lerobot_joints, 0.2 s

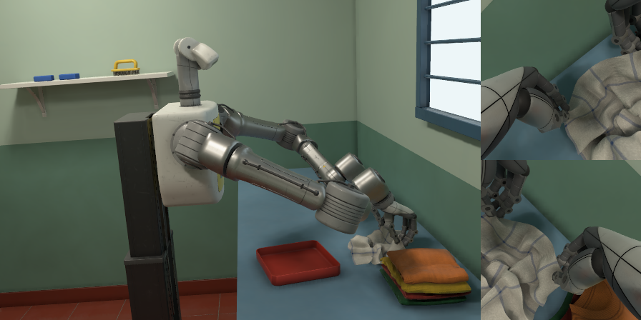R joints 60 36 -79 101 30 -66 76, 672 -35 876, 0 0 -100, 97 23 0, 0, tips 18 46 132, 25 62 135, 7 61 135, -11 57 131. L joints 61 47 -83 106 29 -65 86, 672 131 873, 0 0 -100, -100 5 0, 0, tips 18 -48 132, 25 -61 135, 6 -58 134, -11 -56 131. Torso joints 763. Base. Camera 197 -1420 1482, 0 98 -22, 100 -1 -7
{"right_j1.pos": 60.4, "right_j2.pos": 36.3, "right_j3.pos": -78.6, "right_j4.pos": 101.1, "right_j5.pos": 29.7, "right_j6.pos": -65.9, "right_j7.pos": 76.0, "right_grip.pos": 0, "right_thumb_x.pos": 18.0, "right_thumb_y.pos": 46.0, "right_thumb_z.pos": 132.1, "right_index_x.pos": 24.6, "right_index_y.pos": 61.5, "right_index_z.pos": 134.8, "right_middle_x.pos": 6.6, "right_middle_y.pos": 61.1, "right_middle_z.pos": 135.0, "right_ring_x.pos": -11.3, "right_ring_y.pos": 57.0, "right_ring_z.pos": 131.2, "left_j1.pos": 61.0, "left_j2.pos": 47.1, "left_j3.pos": -83.4, "left_j4.pos": 106.0, "left_j5.pos": 29.4, "left_j6.pos": -64.8, "left_j7.pos": 85.8, "left_grip.pos": 0, "left_thumb_x.pos": 18.3, "left_thumb_y.pos": -48.1, "left_thumb_z.pos": 132.1, "left_index_x.pos": 24.6, "left_index_y.pos": -60.9, "left_index_z.pos": 135.1, "left_middle_x.pos": 6.1, "left_middle_y.pos": -58.5, "left_middle_z.pos": 134.5, "left_ring_x.pos": -11.3, "left_ring_y.pos": -55.5, "left_ring_z.pos": 131.4, "t1.pos": 762.8, "forward.pos": 0.0, "left.pos": 0.0, "turn_left.pos": 0.0}

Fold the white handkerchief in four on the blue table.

{"right_j1.pos": 61.7, "right_j2.pos": 37.2, "right_j3.pos": -78.1, "right_j4.pos": 104.0, "right_j5.pos": 30.8, "right_j6.pos": -69.6, "right_j7.pos": 78.6, "right_grip.pos": 0, "right_thumb_x.pos": 18.0, "right_thumb_y.pos": 56.0, "right_thumb_z.pos": 128.4, "right_index_x.pos": 23.5, "right_index_y.pos": 54.3, "right_index_z.pos": 132.2, "right_middle_x.pos": 6.2, "right_middle_y.pos": 56.8, "right_middle_z.pos": 133.0, "right_ring_x.pos": -11.3, "right_ring_y.pos": 56.9, "right_ring_z.pos": 131.2, "left_j1.pos": 62.2, "left_j2.pos": 49.6, "left_j3.pos": -82.6, "left_j4.pos": 109.0, "left_j5.pos": 31.4, "left_j6.pos": -64.9, "left_j7.pos": 84.1, "left_grip.pos": 0, "left_thumb_x.pos": 18.3, "left_thumb_y.pos": -58.1, "left_thumb_z.pos": 127.8, "left_index_x.pos": 23.0, "left_index_y.pos": -52.0, "left_index_z.pos": 131.9, "left_middle_x.pos": 6.0, "left_middle_y.pos": -55.8, "left_middle_z.pos": 133.2, "left_ring_x.pos": -11.3, "left_ring_y.pos": -55.4, "left_ring_z.pos": 131.4, "t1.pos": 764.0, "forward.pos": 0.0, "left.pos": 0.0, "turn_left.pos": 0.0}
